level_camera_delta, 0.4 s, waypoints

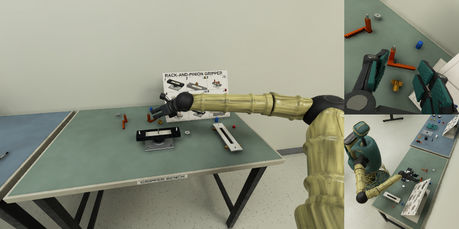R -76 404 674, -57 58 58, 71 0 70, 58. Head -14 32. Camera 489, 0 53 85, 100 0 0

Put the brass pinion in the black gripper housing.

R498512507501497500500
